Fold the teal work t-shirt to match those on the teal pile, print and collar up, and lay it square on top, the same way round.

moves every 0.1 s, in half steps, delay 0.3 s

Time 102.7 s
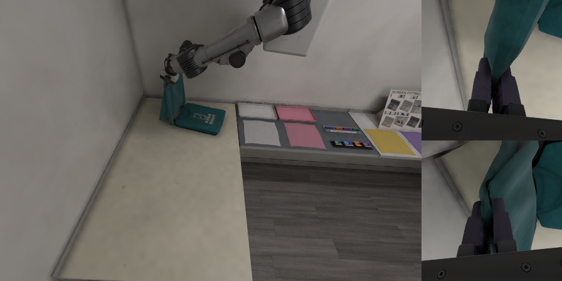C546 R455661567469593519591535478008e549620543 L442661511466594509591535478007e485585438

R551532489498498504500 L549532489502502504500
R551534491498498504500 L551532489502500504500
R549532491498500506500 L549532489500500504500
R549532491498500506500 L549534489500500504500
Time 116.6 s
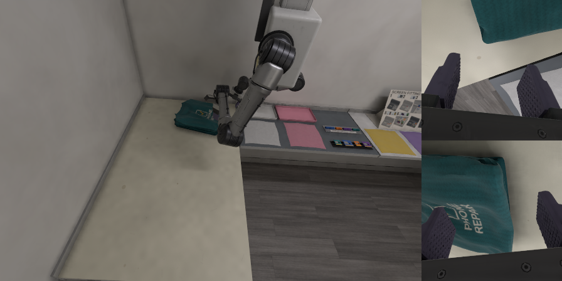C546 R548703544464593508590537478094e643643523 L524694489500600500563500578062e531656409

L433508524500480502465
L435510522500482502500
L435512520502482500500
L437512523502482500500
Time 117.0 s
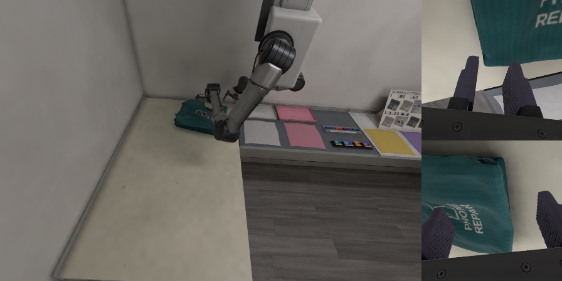C546 R548703544464593509590537478094e643643523 L511695494501600500552500585026e527656415

L437514523500484500500e472488533
L439520523500488500500e472486533
L439526519500490502500e476486535
L443532519500490502500
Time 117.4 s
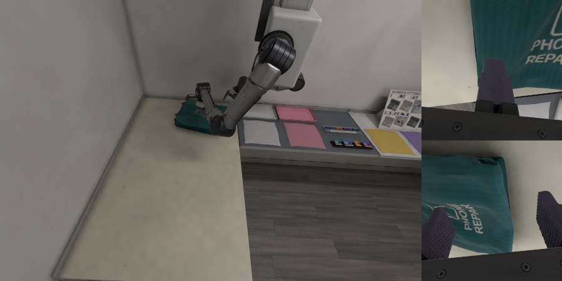C546 R548703544464593509590537478094e643643523 L496698499500600500539500592000e523654422

L445536519500488500500
L445536519500490500500
L453534515502492502500
L465528512502494502500
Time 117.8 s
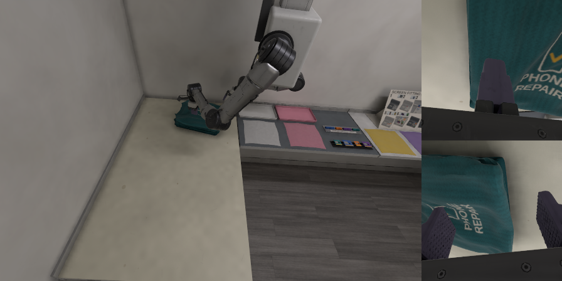C546 R548703544464593509590537478094e643643523 L483703504500600500531500595000e517651430

L478522507500496500500
L486512507500496500500
L492506504
hold
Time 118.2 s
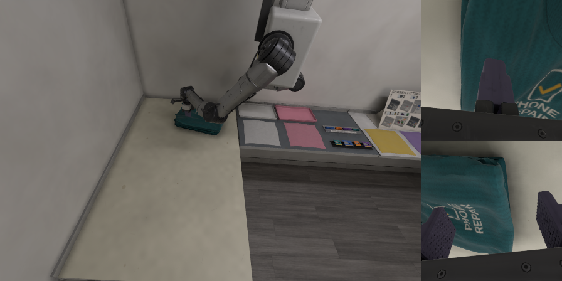C546 R548703544464593509590537478094e643643523 L473711507500600500525500597000e514647439

hold
L502504504
L504510506
L507514512
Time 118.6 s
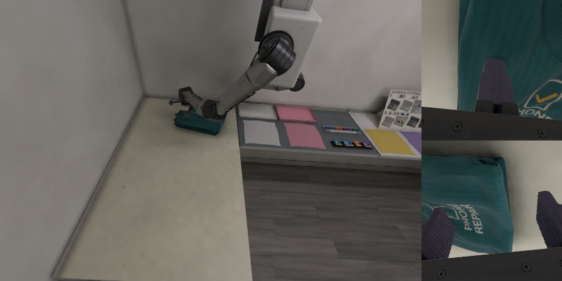C546 R548703544464593508590537478094e643643523 L471713508500600500523500597000e513646441

L507518514500502500500
L507520516
L507518516
L507516512
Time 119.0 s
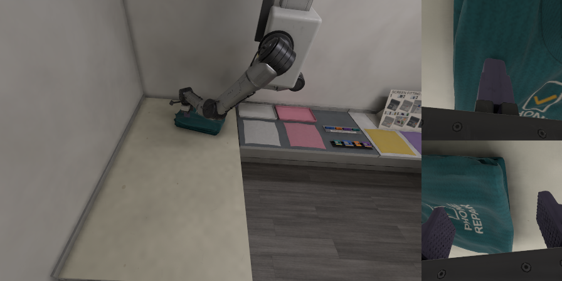C546 R548703544464593508590537478094e643643523 L471714510500600500523500597000e514646443

L506510508
L502506504
hold
hold
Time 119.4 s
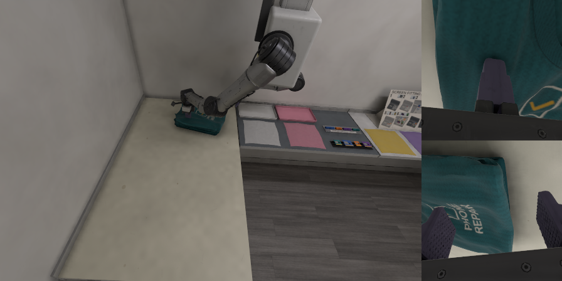C546 R548703544464593509590537478094e643643523 L473719513500600500524500597000e515645448

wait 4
L500502500
hold
hold
L500502500
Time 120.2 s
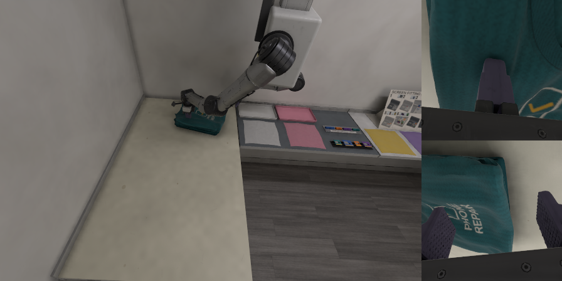C546 R548703544464593508590537478094e643643523 L473719513500600500524500597000e515645449

hold
hold
hold
L500502500
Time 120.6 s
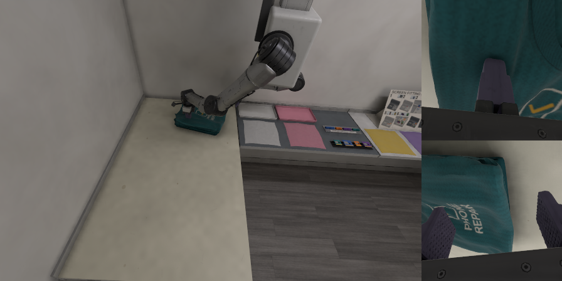C546 R548703544464593508590537478094e643643523 L473720513500600500524500597000e515645449

hold
hold
L500502500
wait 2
L500502498
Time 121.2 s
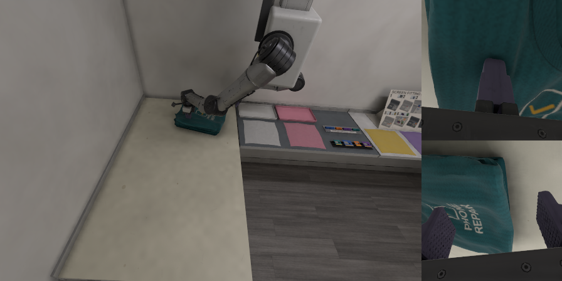C546 R548703544464593508590537478094e643643523 L473720513500600500524500597000e515645449

L498504494
L498504492
L498502492
L498502494
L498504492
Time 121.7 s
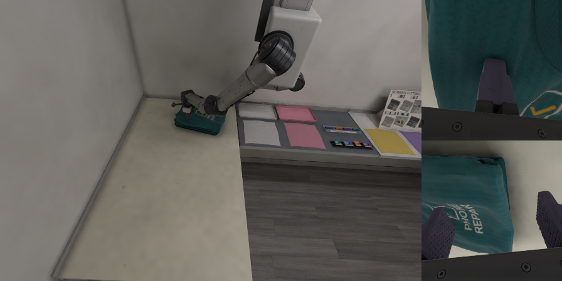C546 R548703544464593508590537478094e643643523 L473721513500600500524500597000e515645449

L498506492
L498504492
L498504494
L498504494
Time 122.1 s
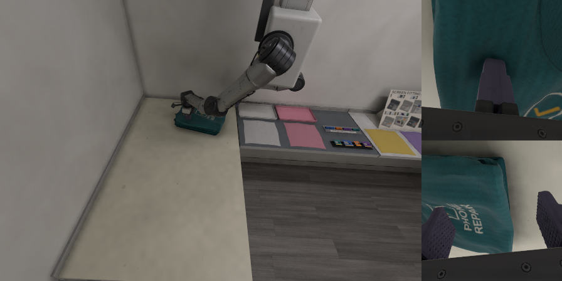C546 R548703544464593508590537478094e643643523 L473721511500600500524500597000e515646448

L498504494
L498502494
hold
hold
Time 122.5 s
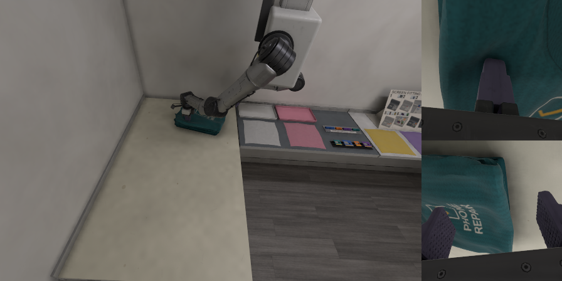C546 R548703544464593508590537478094e643643523 L472722510500600500524500597000e515646447

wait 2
L500502500
L500504500
L500506500
L500506500
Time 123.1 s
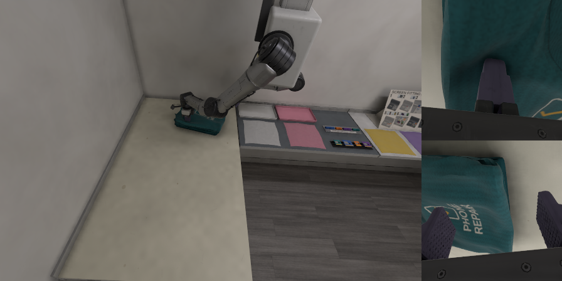C546 R548703544464593508590537478094e643643523 L472723509500600500524500597000e515646446

hold
hold
L500504498
hold
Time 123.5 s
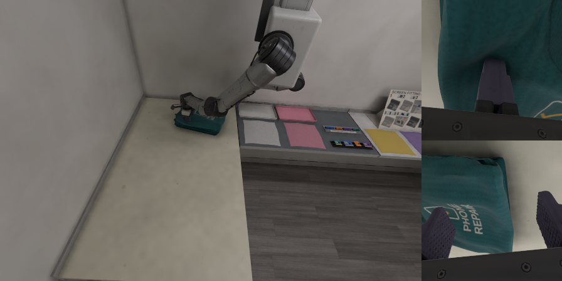C546 R548703544464593508590537478094e643643523 L472723509500600500524500597000e515646447

hold
L500504498
hold
hold
hold
L500506498
hold
L502504498
hold
L500504498
R500500500
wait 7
L500504496
L500504494
L498504492
L499504490
L499506488
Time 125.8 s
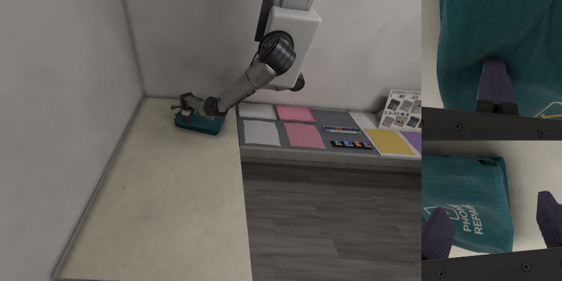C546 R548703544464593508590537478094e643643523 L472724509500600500524500597000e515646447

L499506488
L499504488
L499506486
L499506486
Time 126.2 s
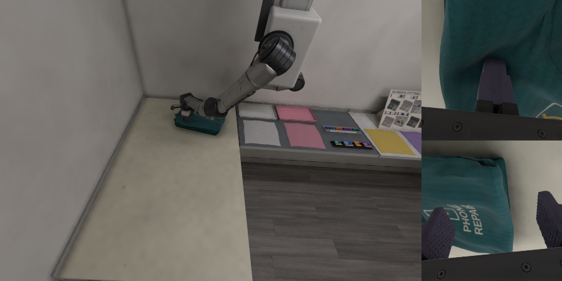C546 R548703544464593509590537478094e643643523 L472724508500600501524499597000e515646446

L499506488
L499506488
hold
hold
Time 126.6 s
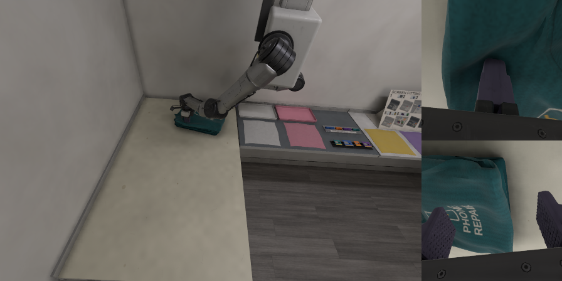C546 R548703544464593509590537478094e643643523 L471724507500600501524499597000e515647445

hold
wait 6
L500496496
L500492494
L500480494
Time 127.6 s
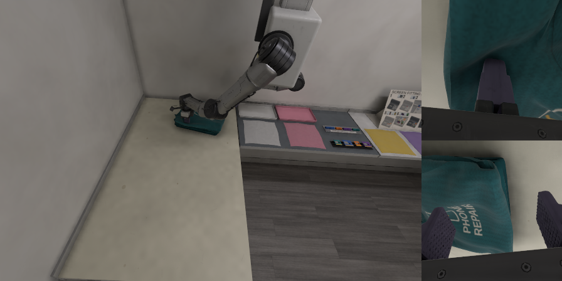C546 R548703544464593509590537478094e643643523 L471724506500600501524499597000e515647444

L500466498
L500454502
L500450502500502500540
L504452502500504500540
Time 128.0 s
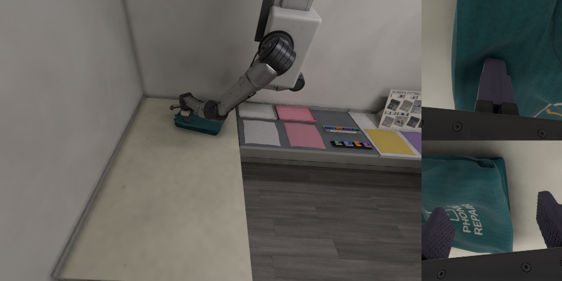C546 R548703544464593508590537478094e643643524 L471720505500600500524500597000e515647442

L510454501500506500540
L522456503500508500540
L530458506498508500540
L538460506498508500540
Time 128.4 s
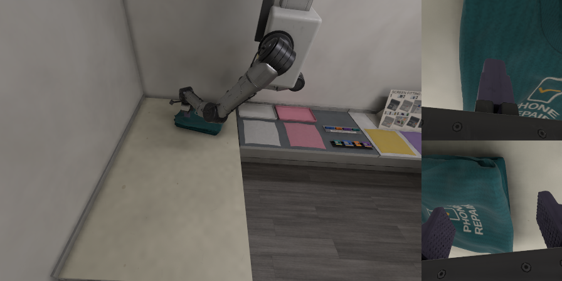C546 R548703544464593508590537478094e643643524 L472710506500600500526500597000e514648438

L546462508500508500540
L556466509500508500540
L564468509498506500540e515510491
L569472512498506500540
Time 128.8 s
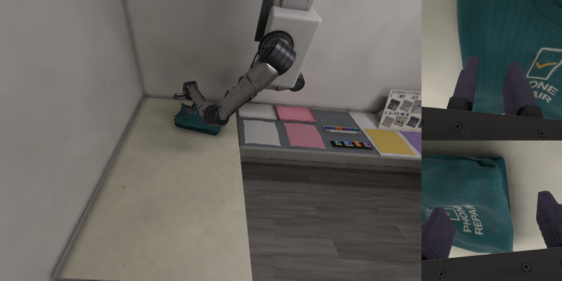C546 R548703544464593508590537478094e643643524 L479700507500600500532500595035e515649435

L573474512500508500536
L581480514500508498500
L581486512500506498500
L571490512500506500500
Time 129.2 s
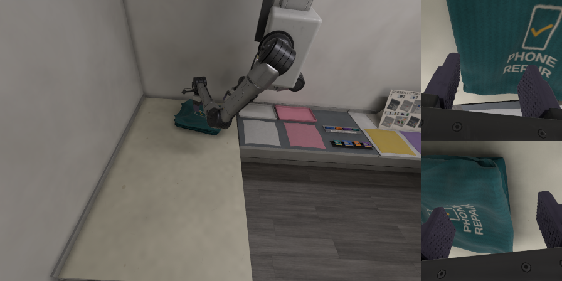C546 R548703544464593508590537478094e643643524 L494693509499600499537501593071e519652432

L556494509
L540498508498502500500
L524500505498502498500
L510500503
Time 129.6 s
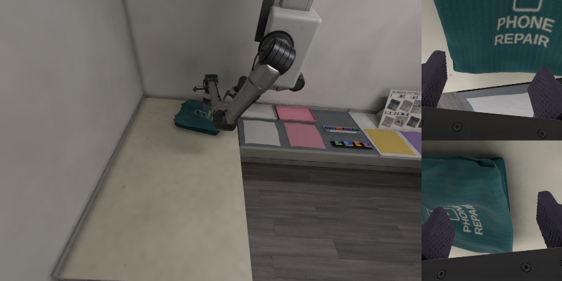C546 R548703544464593508590537478094e643643524 L510690512499600500541501591094e526655433

hold
hold
L500500500
L500498500
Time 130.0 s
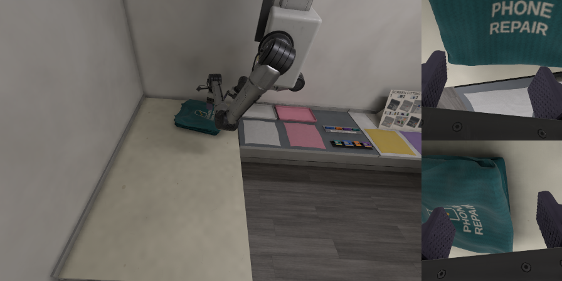C546 R548703544464593508590537478094e643643523 L515690513500600499542501591094e529656434

R500494500e500492502 L500492500e496492498
R500480500e500480502 L500482500e496478498
R500468500e500466500 L498468500e500466498
R500458500e500458498 L500458500e500460498
R500448500e502456498 L502448500e500458500
R500448500e502458500 L500450500e500458500
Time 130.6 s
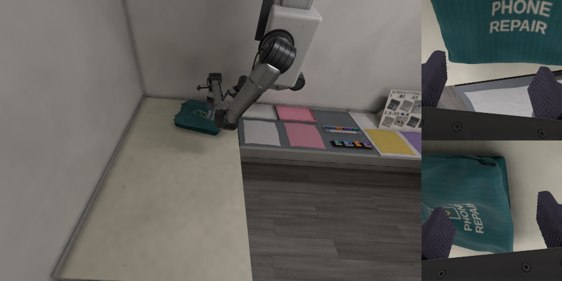C546 R548701544464593509590537478094e643641524 L515688513500600499542501591094e529654434

R500456500e502458500 L500456500e500460500
R500462500e500460500 L500460500e500460498
R500462500e500460500 L500460500e500460498
R500460500e500460500 L500462500e500460498
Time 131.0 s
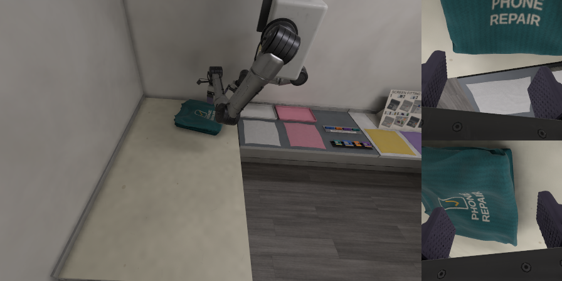C546 R548691544464593508590537478094e643632523 L515677513500600499542501591094e529645434

R500462500e500460500 L500462500e500460498
R500462500e500460500 L500460500e500460498
R500460500e500460500 L500460500e500460498
R500458500e500460500 L500460500e500460498
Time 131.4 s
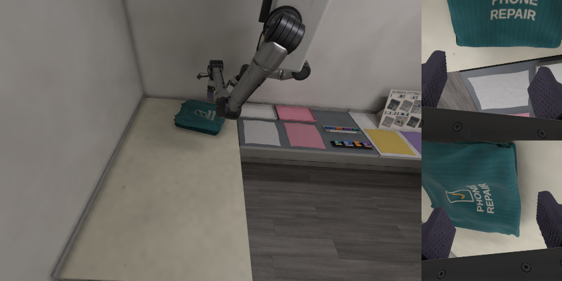C546 R548682544464593508590537478094e643623523 L515668513500600499542501591094e529636434

R500462500e500460500 L500462500e500460498
R500470500e500460500 L500470500e502460498
R500482500e498470500 L500482500e502470498
hold
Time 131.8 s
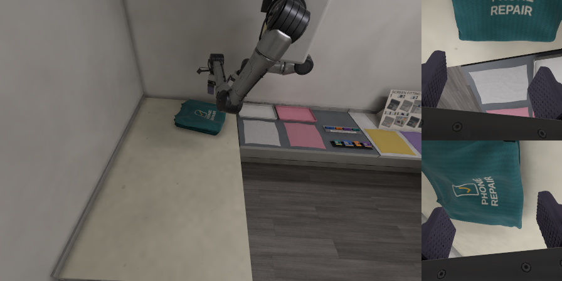C546 R548673544464593508590537478094e643614523 L515659513500600499542501591094e529627434

R500498500
hold
hold
hold
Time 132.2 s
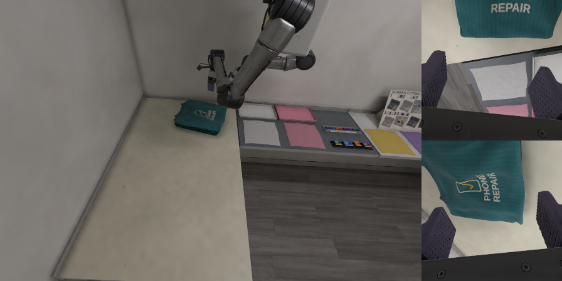C546 R548669544464593508590537478094e642608524 L515655513500600499542501591094e529621434

hold
hold
hold
hold
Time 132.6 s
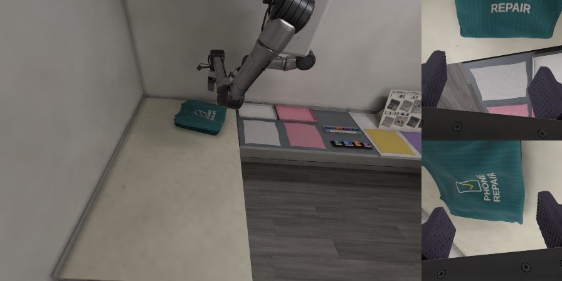C546 R548669544464593508590537478094e643608524 L515655513500600499542501591094e529621434

hold
hold
hold
hold
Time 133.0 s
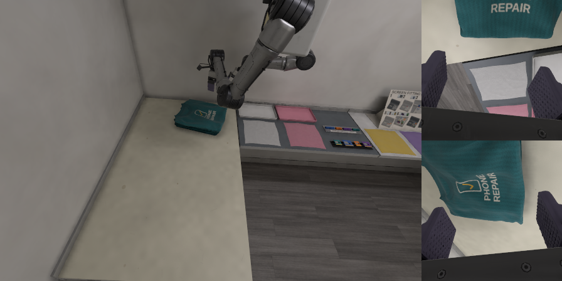C546 R548669544464593508590537478094e643608523 L515655513500600499542501591094e529621434

done
